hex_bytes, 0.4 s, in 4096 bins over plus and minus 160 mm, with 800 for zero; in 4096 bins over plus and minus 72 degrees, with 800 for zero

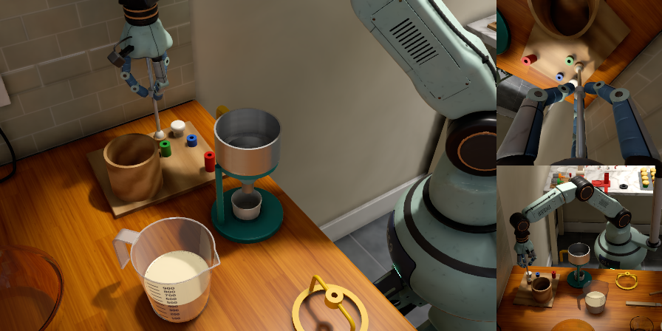R -185 561 838, 1 100 0, -58 1 81, 18, tips 0 -16 146, 15 9 147, -14 8 147. Base. Camera 713, 0 67 74, 100 0 0

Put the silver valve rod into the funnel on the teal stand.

7FC7ED773800800800FFF8008E576C6DF75B72292C74E717800800800
